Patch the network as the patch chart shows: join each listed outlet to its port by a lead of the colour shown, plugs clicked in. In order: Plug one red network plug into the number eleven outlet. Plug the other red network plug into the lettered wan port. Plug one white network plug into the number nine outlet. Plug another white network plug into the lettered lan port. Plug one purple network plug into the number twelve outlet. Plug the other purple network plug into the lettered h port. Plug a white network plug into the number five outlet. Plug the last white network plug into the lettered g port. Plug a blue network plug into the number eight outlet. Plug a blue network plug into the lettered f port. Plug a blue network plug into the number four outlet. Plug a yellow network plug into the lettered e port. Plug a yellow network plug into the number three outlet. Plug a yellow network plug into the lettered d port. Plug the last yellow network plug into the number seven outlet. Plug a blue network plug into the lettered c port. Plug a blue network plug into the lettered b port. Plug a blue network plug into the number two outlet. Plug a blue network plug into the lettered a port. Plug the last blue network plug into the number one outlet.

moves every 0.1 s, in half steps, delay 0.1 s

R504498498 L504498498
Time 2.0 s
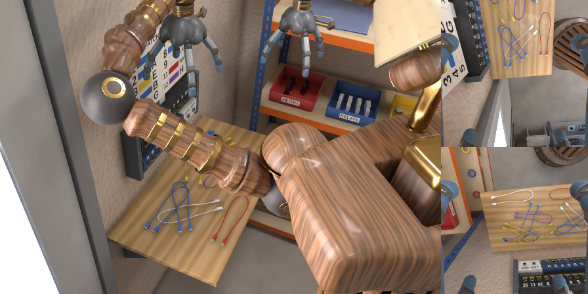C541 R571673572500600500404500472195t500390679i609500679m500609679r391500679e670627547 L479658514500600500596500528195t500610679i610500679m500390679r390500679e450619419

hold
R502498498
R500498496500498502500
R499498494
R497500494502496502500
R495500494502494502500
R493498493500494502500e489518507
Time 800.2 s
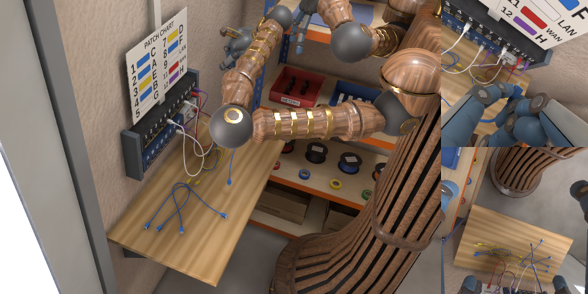C541 R595664586513597480429495430195t500390679i609500679m500609679r391500679e594621500 L513681565449578537437437546000t500479648i514499682m500524605r486499682e515655447

L504558502498500502500
L502574498498500502500
L497584494498498504500
L491586487
L482584481
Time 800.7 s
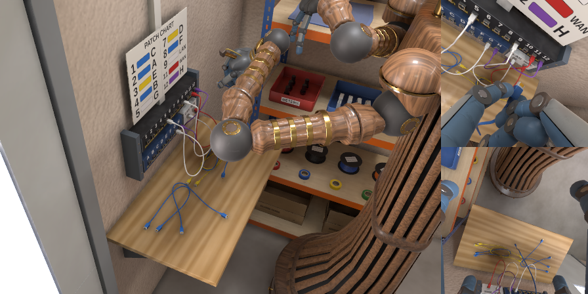C541 R595664586513597479429495430195t500390679i609500679m500609679r391500679e594621500 L512701564446577535438436546000t500479649i514499682m500524605r486499682e516665445

L474578482
L465572485
L453564494
L446558505
L441548515
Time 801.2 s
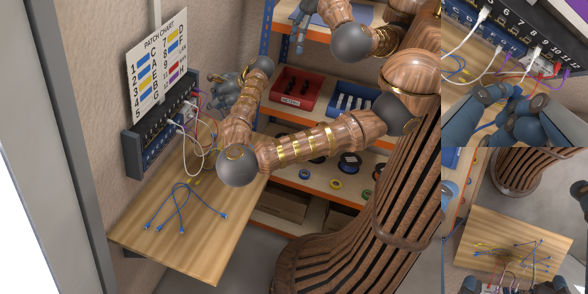C541 R595664586513597480429495430195t500390679i609500679m500609679r391500679e594621500 L501721561446577535438436546000t500479648i514499682m500524605r486499682e520678436

L442536523
L444524527
L450516525e496500518
L460508520e495496514
L469502517
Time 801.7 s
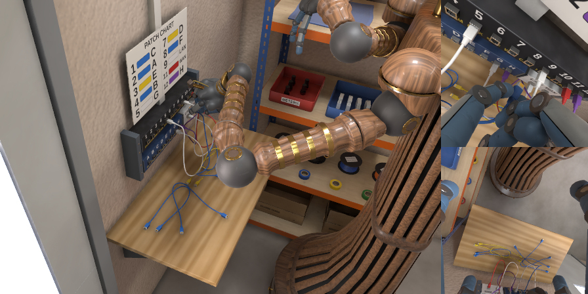C541 R594664586513597480429495430195t500390679i609500679m500609679r391500679e594621500 L486730566447577534438437546000t500479649i514499682m500524605r486499682e521681438

L479500514
L487498509
L494498505
hold
hold
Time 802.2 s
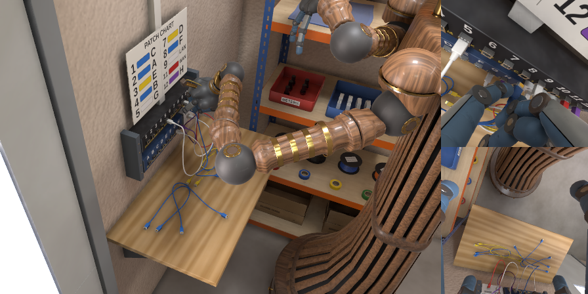C541 R595664586513597480429495430195t500390679i609500679m500609679r391500679e594621500 L480731569447577535438436546000t500479648i514499682m500524605r486499682e520681441

hold
hold
hold
hold
hold
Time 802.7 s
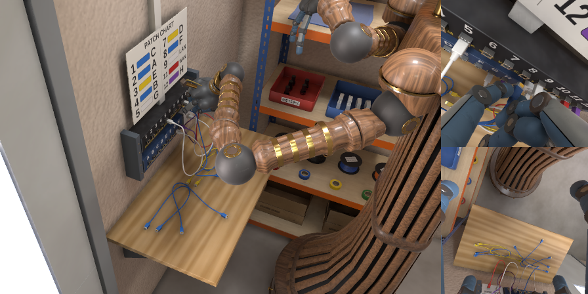C541 R595664586513597480429495430195t500390679i609500679m500609679r391500679e594621500 L480731569446577535438436546000t500479649i514499682m500524605r486499682e520681441

L498498504502502498500
L494498505506502495500
L492500503506502495500
L494500505504504498500
L498498504
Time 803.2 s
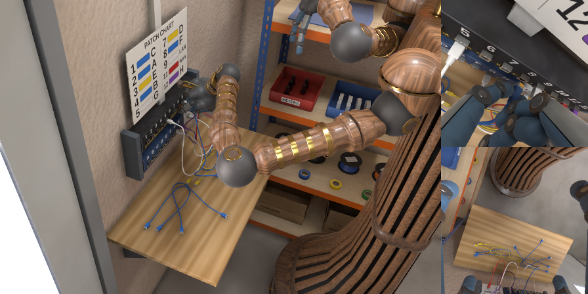C541 R595664586513597479429495430195t500390679i609500679m500609679r391500679e594621500 L478731569449577538437437545000t500479649i514499682m500524605r486499682e521682439

hold
hold
hold
L500498502500498498500
L498496504497496494500
